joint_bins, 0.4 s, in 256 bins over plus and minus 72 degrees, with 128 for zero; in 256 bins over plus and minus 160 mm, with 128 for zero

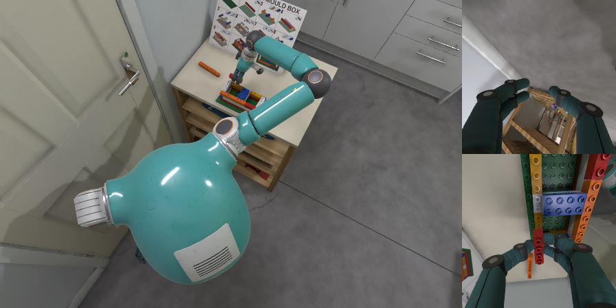R joints 98 126 -73 116 116 -68 -109, 411 -452 856, 17 16 -97, -52 85 5, 10, tips 0 -15 145, 12 13 146, -12 12 146. L joints 47 14 -122 25 -77 51 -44, 6 320 234, -68 31 -66, 1 -90 -43, 30, tips 0 24 146, 12 -23 147, -12 -23 147. Torso joints 320. Base. Camera -267 -17 1828, 35 -21 -91, -48 -88 2

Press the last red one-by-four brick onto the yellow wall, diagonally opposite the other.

127 128 129 130 124 129 131 0 128 128 128 128 128 128 128 128 128 128 128 128 128 128 128 128 61 128 128 128 128 128 128 128 128 128 128 128 128 128
